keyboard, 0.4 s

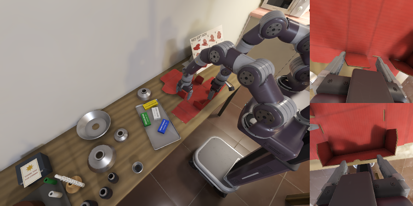R 410 756 659, 0 100 0, 72 0 69, 92. L 204 800 697, -1 100 1, 70 1 -72, 94. Base. Camera 844, -1 79 61, 100 1 0

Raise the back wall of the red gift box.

L> d8 r16 s8 x1
